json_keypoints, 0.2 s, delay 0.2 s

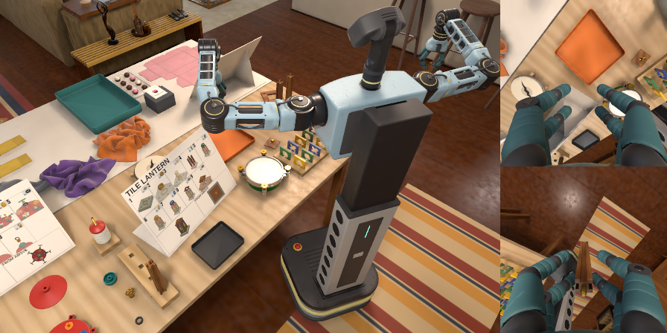R 382 -544 299, 0 0 -100, -52 -85 0, 36, tips 19 -26 131, 19 26 131, -19 16 130, -19 -15 130. L 437 451 302, -1 1 -100, -27 -96 -1, 36, tips 19 26 131, 19 -26 131, -19 -26 131, -19 26 131. Base. Camera -757 658 1157, 66 -20 -72, -30 -95 -1
{"right": {"points": [381.8, -543.8, 418.9, 396.2, -519.9, 298.8, 366.9, -567.9, 298.9], "thumb": [18.6, -26.1, 131.2], "index": [18.6, 26.3, 131.3], "middle": [-18.6, 15.9, 130.0], "ring": [-18.6, -15.1, 129.9]}, "left": {"points": [437.9, 450.5, 421.5, 429.5, 424.7, 301.4, 444.7, 478.1, 301.7], "thumb": [18.6, 26.2, 131.2], "index": [18.6, -25.6, 131.0], "middle": [-18.6, -26.0, 130.9], "ring": [-18.6, 25.6, 130.7]}, "base": [0.0, 0.0, 0.000]}

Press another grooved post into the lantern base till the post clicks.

{"right": {"points": [376.6, -538.8, 423.6, 391.2, -515.2, 303.6, 361.9, -563.4, 303.7], "thumb": [18.6, -26.4, 131.0], "index": [18.6, 26.5, 130.8], "middle": [-18.6, -0.5, 123.1], "ring": [-18.6, 1.0, 123.0]}, "left": {"points": [432.4, 455.7, 421.9, 424.5, 429.6, 301.8, 439.6, 482.9, 302.0], "thumb": [18.6, 26.0, 131.2], "index": [18.6, -25.4, 131.0], "middle": [-18.6, -25.6, 131.0], "ring": [-18.6, 25.1, 130.3]}, "base": [-15.3, 40.4, 0.241]}
